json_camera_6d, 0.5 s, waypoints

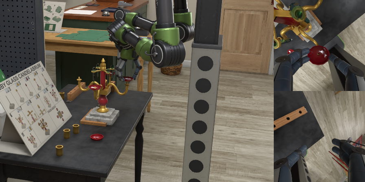R -48 -177 2190, 27 73 63, 53 -66 53, 65, tips 0 -42 146, 12 40 146, -12 40 147. L -40 -63 1852, -9 94 33, 85 -10 52, 47, tips 0 32 145, 12 -32 146, -12 -32 146. Base. Camera 1491, 3 -95 -32
{"right": {"position": [-0.048, -0.177, 2.190], "rotation": [-0.805, -0.191, 0.562, 0.529, -0.660, 0.533], "gripper": 0.065, "thumb": [0.000, -0.042, 0.146], "index": [0.012, 0.040, 0.146], "middle": [-0.012, 0.040, 0.147]}, "left": {"position": [-0.040, -0.063, 1.852], "rotation": [-0.520, -0.328, 0.789, 0.850, -0.102, 0.518], "gripper": 0.047, "thumb": [0.000, 0.032, 0.145], "index": [0.012, -0.032, 0.146], "middle": [-0.012, -0.032, 0.146]}, "base": [0.000, 0.000, 0.000]}

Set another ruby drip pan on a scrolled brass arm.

{"right": {"position": [-0.049, -0.176, 2.189], "rotation": [-0.804, -0.198, 0.561, 0.533, -0.660, 0.530], "gripper": 0.065, "thumb": [0.000, -0.042, 0.146], "index": [0.012, 0.041, 0.147], "middle": [-0.012, 0.041, 0.147]}, "left": {"position": [-0.040, -0.057, 1.853], "rotation": [-0.521, -0.319, 0.792, 0.850, -0.104, 0.517], "gripper": 0.033, "thumb": [0.000, 0.023, 0.143], "index": [0.012, -0.024, 0.145], "middle": [-0.012, -0.024, 0.145]}, "base": [0.000, 0.000, 0.000]}
